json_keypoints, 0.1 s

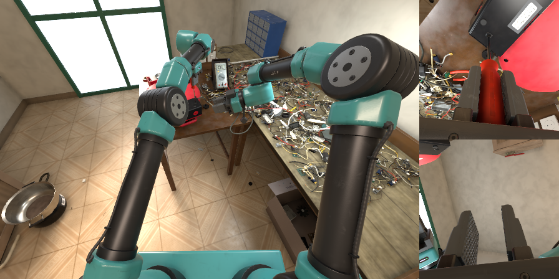R 642 -36 280, 8 92 -38, -100 9 0, 29. L 846 76 282, 12 -3 -99, 58 81 5, 21. Camera 48 -1 739, 66 -1 -75, -1 -100 0
{"right": {"points": [632.3, -146.7, 326.1, 667.1, -38.6, 280.2, 617.8, -34.0, 280.2]}, "left": {"points": [831.3, 79.6, 401.2, 858.1, 92.9, 283.1, 834.2, 59.6, 281.1]}}

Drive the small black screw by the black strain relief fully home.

{"right": {"points": [632.2, -146.5, 326.1, 667.0, -38.4, 280.2, 617.7, -33.9, 280.2]}, "left": {"points": [829.9, 78.9, 401.2, 846.9, 85.5, 282.2, 843.5, 65.6, 282.3]}}
